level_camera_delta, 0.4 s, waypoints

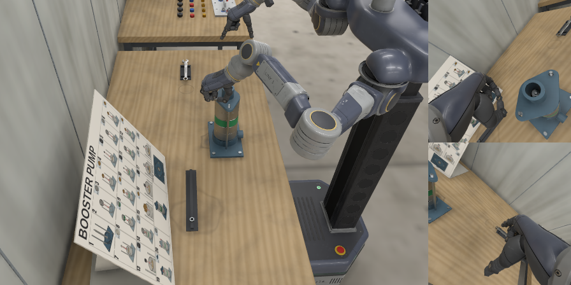R 105 706 1314, 0 100 0, -99 0 -15, 72, tips 15 -12 123, 15 105 124, 6 43 74, -10 40 66, -21 39 60. L 20 727 922, 0 100 0, 96 0 -29, 2, tips 17 -34 106, 19 -57 108, 7 -45 63, -10 -42 56, -22 -41 51. Base. Camera 959, 2 70 71, 100 -2 0

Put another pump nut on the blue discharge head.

R500500499t500500500i500500500m500500500r500500500l500499500 L525474584500515500498t501495498i501506497m500500500r500500500l500500500 B500500500
